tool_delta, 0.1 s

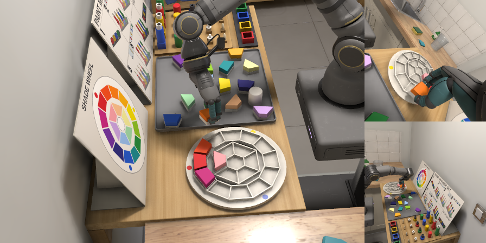R 8 774 727, 0 100 0, 30 0 -96, 26, tips 13 20 104, 18 58 105, 3 59 105. Base. Camera 865, -6 74 67, 100 8 0

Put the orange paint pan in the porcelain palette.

R499526505499500475485t502519495i499487496m500494498 B500500500
